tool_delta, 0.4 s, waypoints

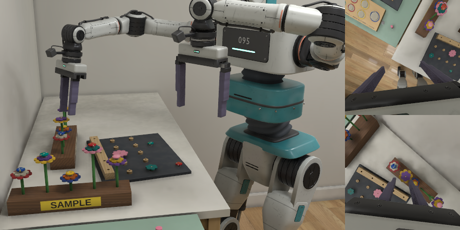R -358 426 1387, -12 99 -10, -68 0 73, 47. L 79 321 1085, 0 100 0, -75 0 66, 128. Camera 602, 0 30 95, 100 -1 0

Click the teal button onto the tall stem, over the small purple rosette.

R368440514506501467497 L500500500
